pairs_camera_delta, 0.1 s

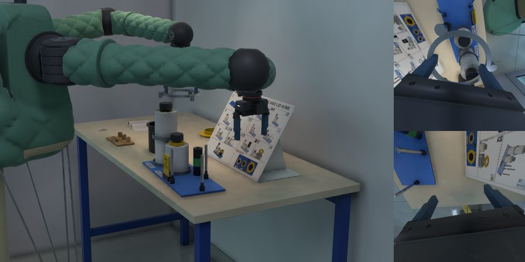R 186 11 2089, 0 97 24, 82 -14 56, 110. L -57 -139 2192, 0 97 24, -100 -2 8, 96. Base. Camera 697, 0 -97 -24

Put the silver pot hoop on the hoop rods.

R: position x=+0 y=+0 z=+0 rotation rx=-0.1 ry=+0.0 rz=-0.1 | L: position x=+15 y=+9 z=-55 rotation rx=+0.1 ry=+2.0 rz=+0.6 grip=+3 | base forward=+0 left=+0 turn_left=+0.0
